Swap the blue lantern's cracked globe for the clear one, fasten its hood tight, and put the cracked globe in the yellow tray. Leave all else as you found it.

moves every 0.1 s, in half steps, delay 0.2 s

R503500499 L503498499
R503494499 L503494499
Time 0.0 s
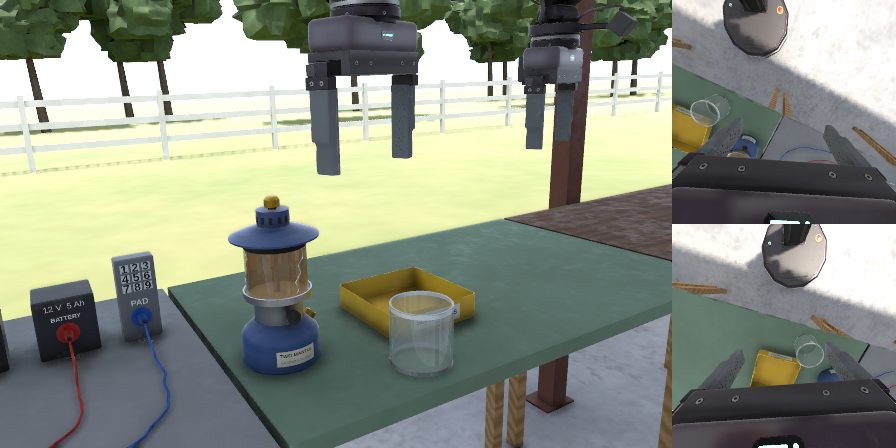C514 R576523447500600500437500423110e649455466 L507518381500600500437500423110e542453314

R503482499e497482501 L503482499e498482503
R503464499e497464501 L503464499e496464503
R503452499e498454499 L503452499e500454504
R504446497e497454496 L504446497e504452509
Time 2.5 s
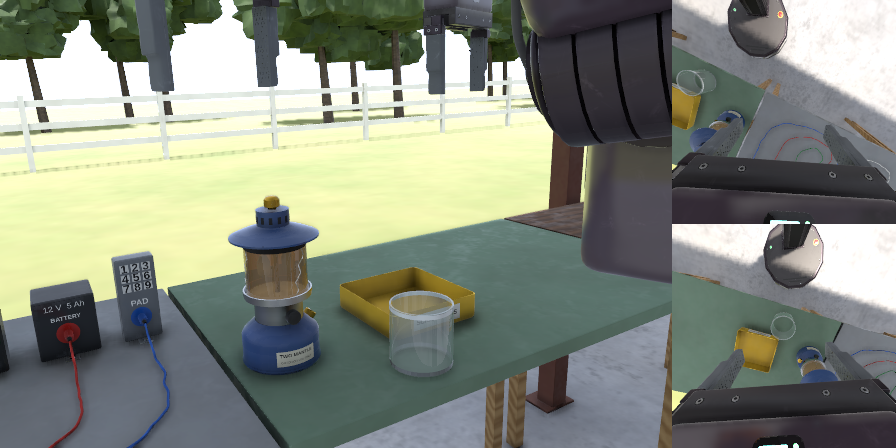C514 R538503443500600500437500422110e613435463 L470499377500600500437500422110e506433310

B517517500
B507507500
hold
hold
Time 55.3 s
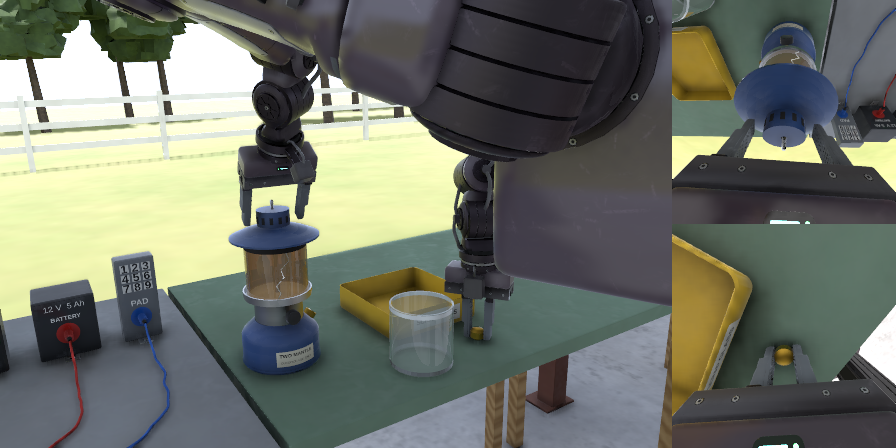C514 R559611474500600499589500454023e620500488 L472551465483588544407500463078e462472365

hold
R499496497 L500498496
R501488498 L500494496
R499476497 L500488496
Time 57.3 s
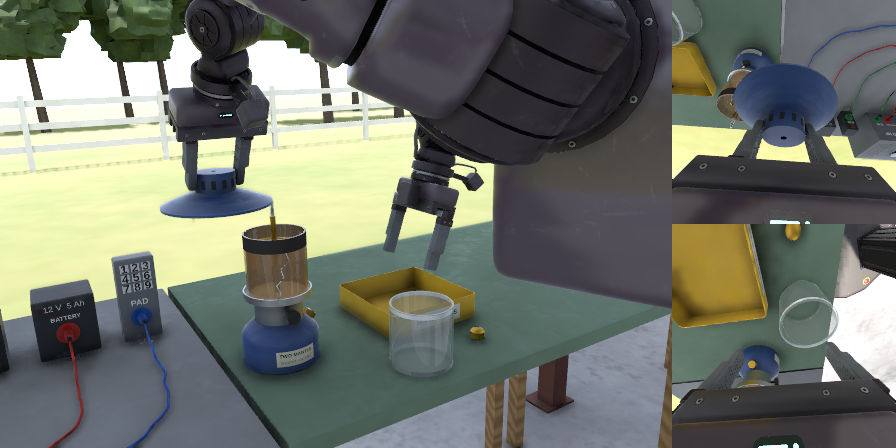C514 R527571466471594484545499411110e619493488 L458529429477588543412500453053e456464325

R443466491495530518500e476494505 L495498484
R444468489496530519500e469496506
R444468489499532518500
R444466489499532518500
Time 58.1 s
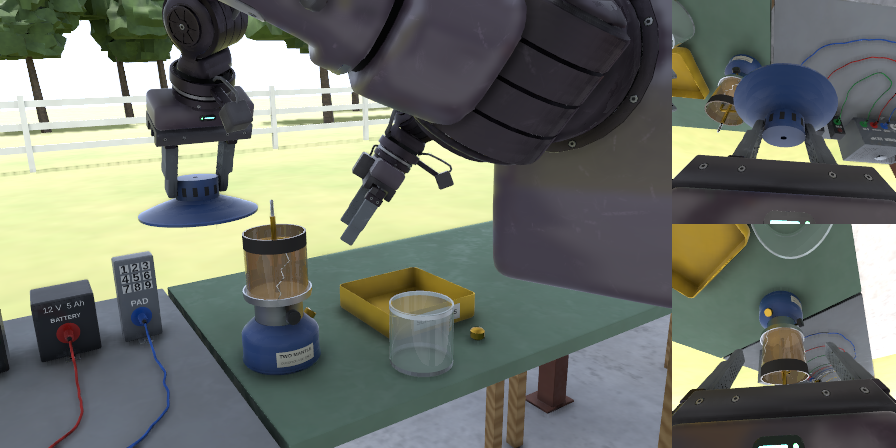C514 R500556462442582502496500400110e607491491 L454530419476588541413500450053e456466318

R454470492503528515500
R460474494505524512500e431482496
R472480496504518509500e450486495
R484486496502510505500e468492496
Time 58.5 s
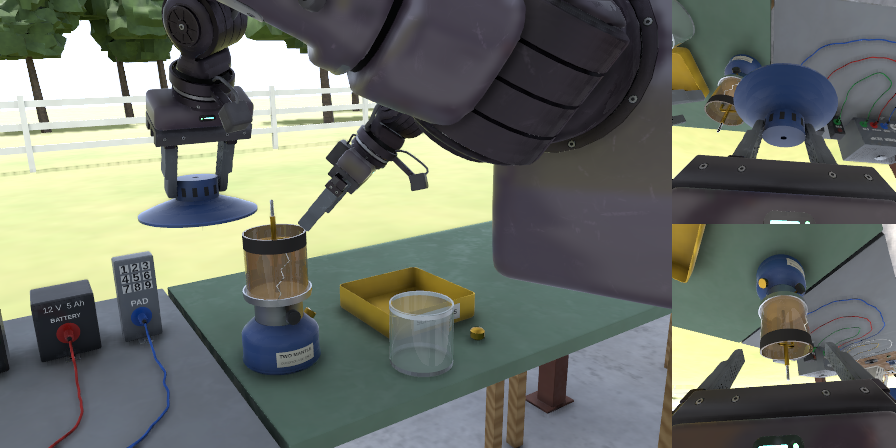C514 R488549461435574518473499404110e593488491 L454530419476588542413500450053e456466318

R495494497501504503500e483496497
hold
hold
hold
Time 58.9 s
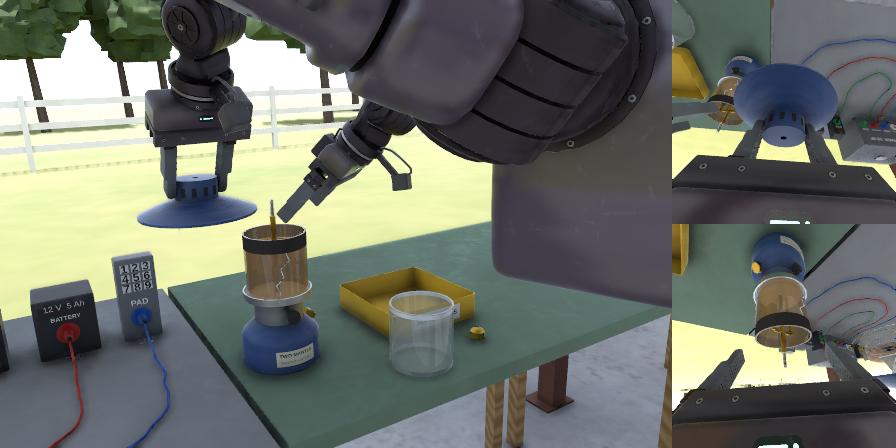C514 R483546460434571525464500407110e585486490 L454530419476588542413500450053e456466318

hold
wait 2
R502498497
hold
hold
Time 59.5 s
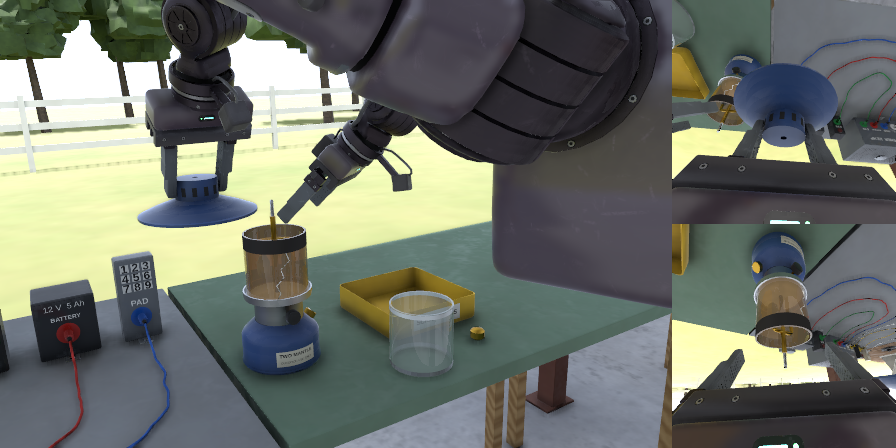C514 R483546460434570525464500407110e586486490 L454530419476588542413500450053e456466318

hold
R497506501
R491514504
R482524508
R473532512
R465536513
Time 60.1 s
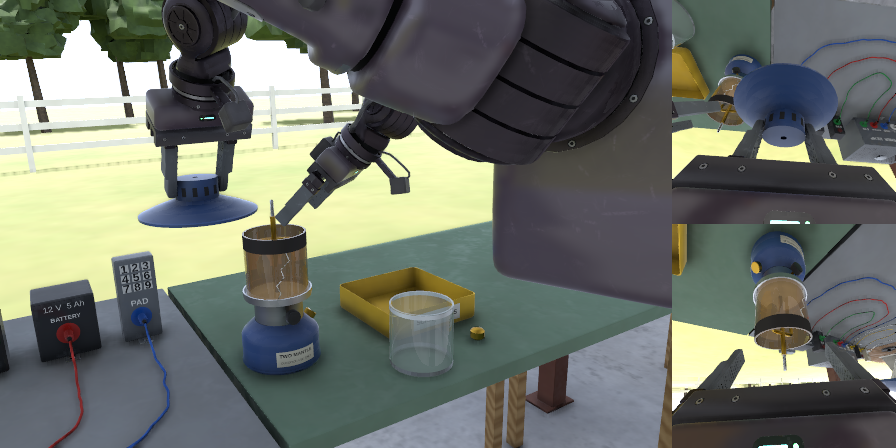C514 R482548460434571525465500406110e585487490 L454530419476588542413500450053e456466318

R464538512
R468538512
R471532511
R476526510e481508494
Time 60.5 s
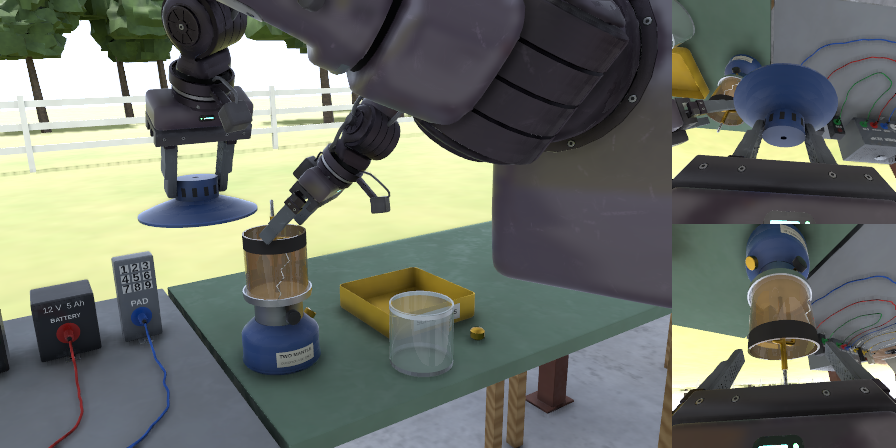C514 R475555463434571525464500407110e580491490 L454530419476588542413500450053e456466318

R483522506
R488512505
R495508502
R498502499
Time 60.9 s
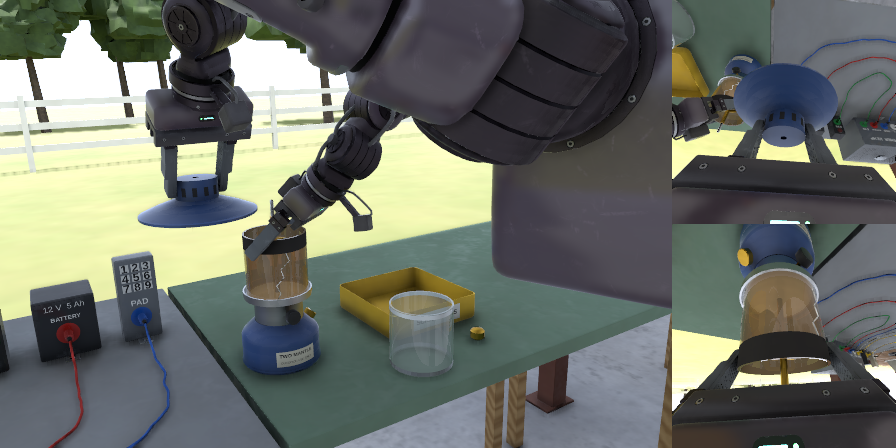C514 R468563466434571525465500407110e576494489 L454530419476588542413500450053e456466318

hold
hold
R503498499500500500488
hold
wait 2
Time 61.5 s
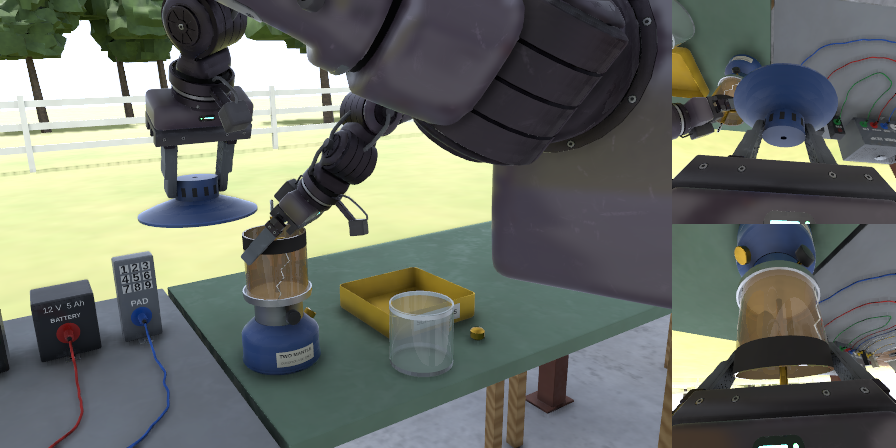C514 R467564466434571525465500406110e575494489 L454530419476588542413500450053e456466318

hold
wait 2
R503494499
R503488499
R501472498
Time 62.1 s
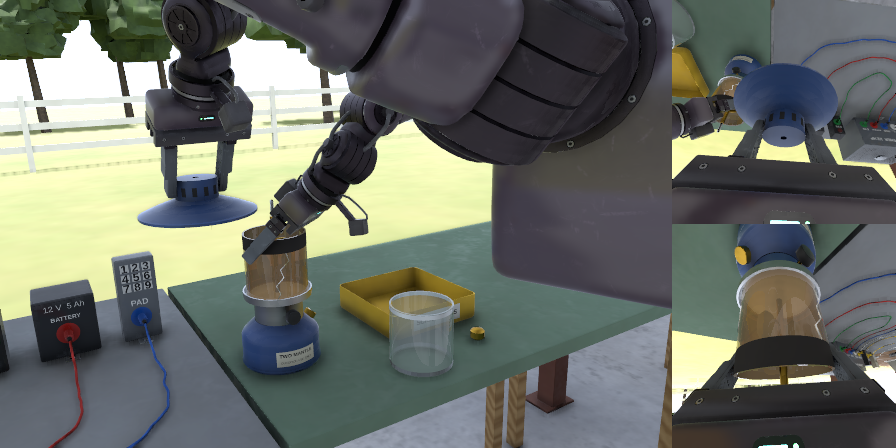C514 R467564466434571525465500406104e575494489 L454530419476588542413500450053e456466318

R501456498
R502436497
R504422497e499464497
R503410499e500456496
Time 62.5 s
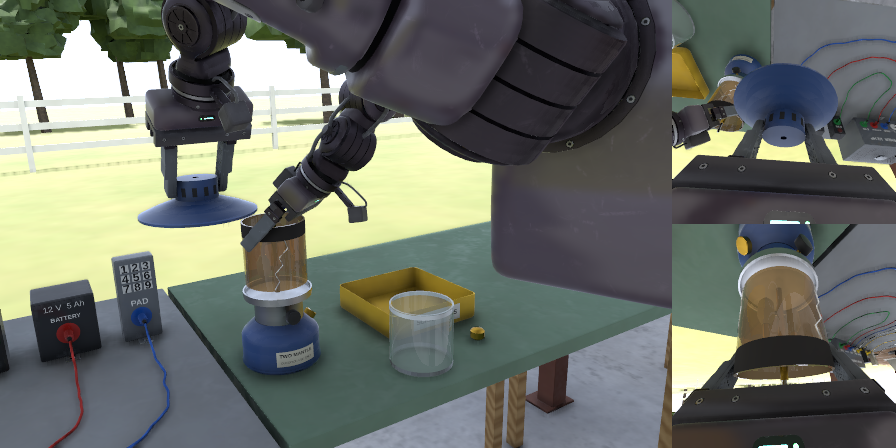C514 R467557466434571525465500406104e576493489 L454530419476588542413500450053e456466318

R503406499e497458494
R502404497e498458492
R501406498
R503414499
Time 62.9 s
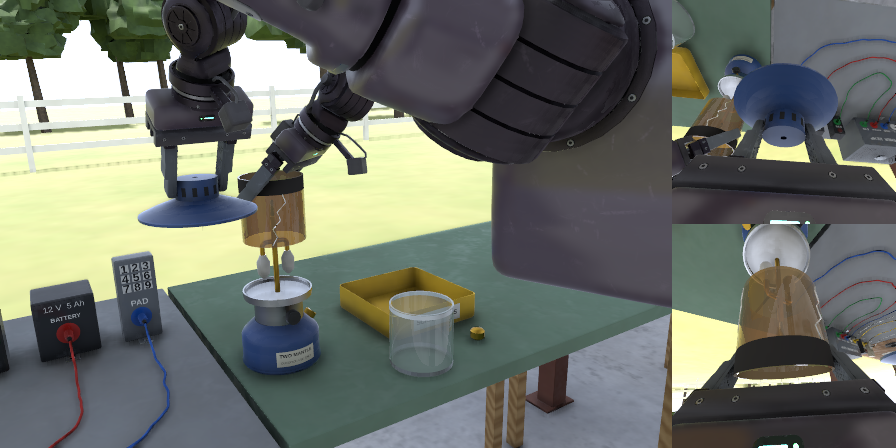C514 R467541466434571525465500406104e576484488 L454530419476588542413500450053e456466318

R503428499
R503448499
R503466499
hold
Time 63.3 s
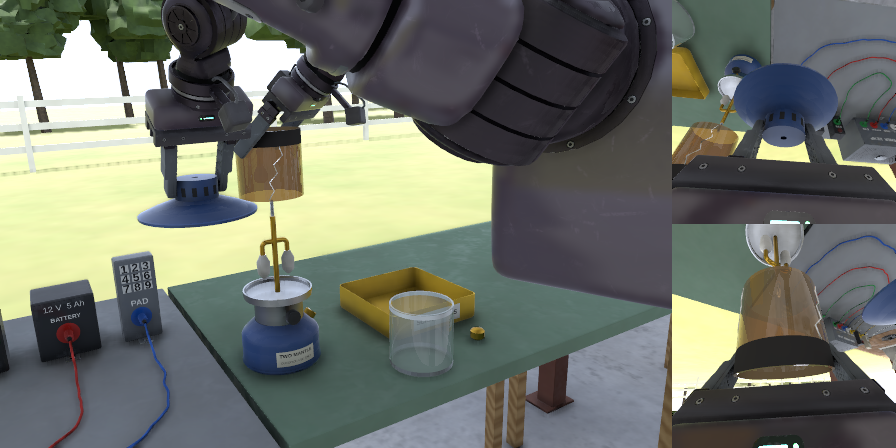C514 R467523466434571525465500406104e576476487 L454530419476588542413500450053e456466318

R501494498
hold
hold
R511490504500502500500
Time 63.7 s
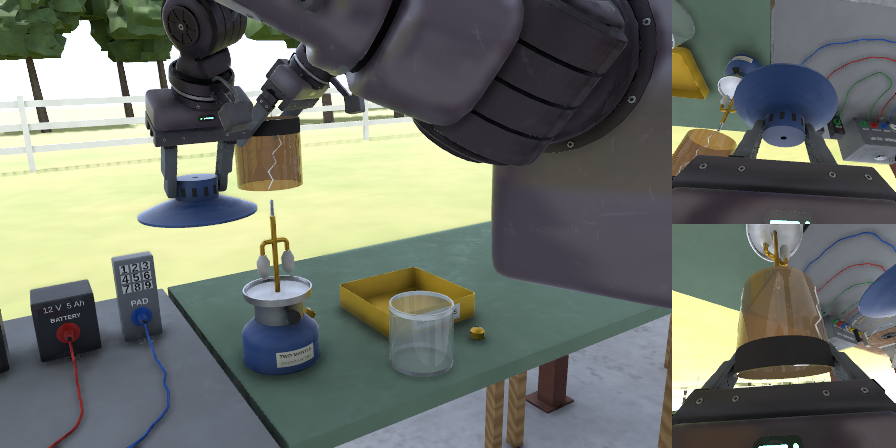C514 R467518466434571525465500406104e576475486 L454530419476588542413500450053e456466318

R521482512500506500500
R536476522500510500500
R549476532500512500500e537488504
R560492540502514501500e549492507
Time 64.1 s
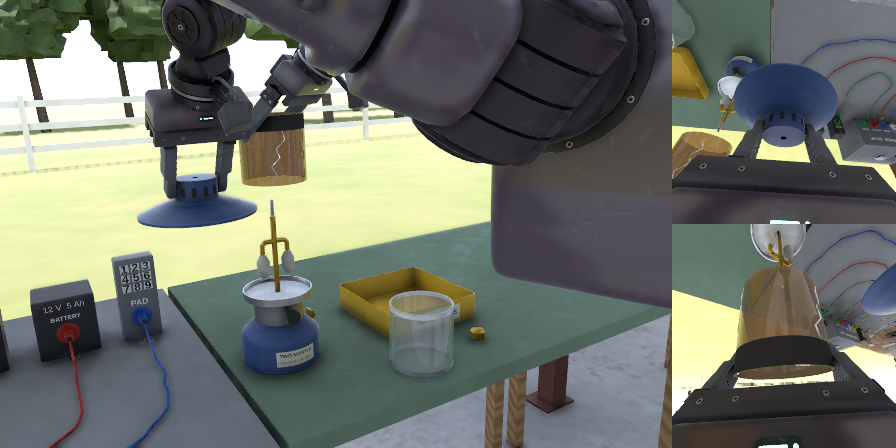C514 R470516468435571527462500408104e577474486 L454530419476588542413500450053e456466318

R564516545502518501500e555498508
R566544546500518500500e554514510
R564564545500516500500e553530511
R562576544500516500500e550540512
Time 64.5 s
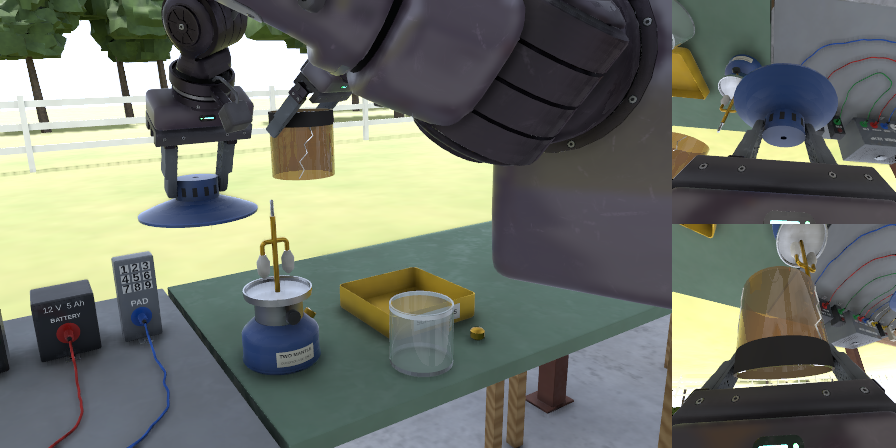C514 R480516476437570534453500412104e588472488 L454530419476588542413500450053e456466318

R564576545500518500500e550544509
R565574543498518499500e550542505
R563574542498516499500e552544502
R564574541500516500500
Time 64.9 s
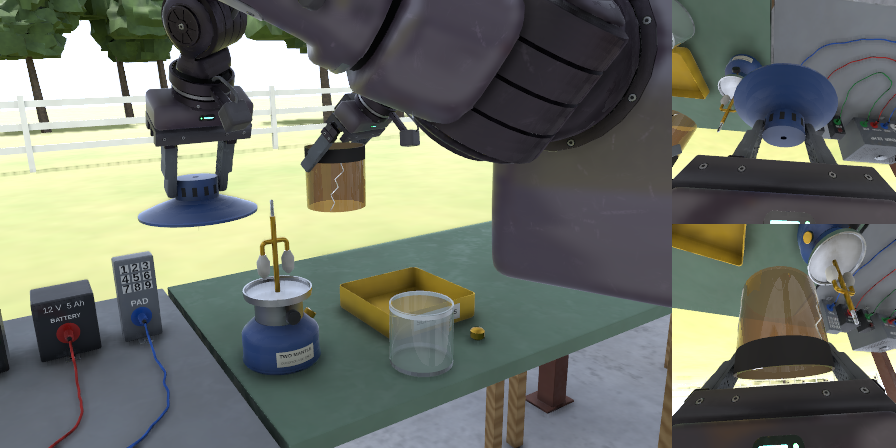C514 R496534488443570542440500420104e600480490 L454530419476588542413500450053e456466318

R566576542500516500500
R563574542500516500500
R563574542500518500500
R563574542500518500500
